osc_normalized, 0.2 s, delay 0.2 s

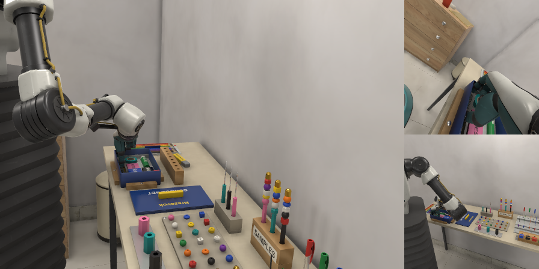R 287 -232 30, 12 12 -99, 71 68 17, 27, tips 15 17 124, 15 73 125, 6 45 63, -10 43 56, -22 42 51. Base. Camera -666 -972 494, 87 41 -29, 44 -90 5

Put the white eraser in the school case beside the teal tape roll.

[0.000, 0.000, 0.000, 0.000, 0.000, 0.000, 0.29, -0.001, -0.009, 0.000, 0.000, 0.010, 0.000, 0.000, 0.000, 0.000, 0.000, 0.000, 0.000, 0.000, 0.000, 0.000, 0.000, 0.000, 0.000]
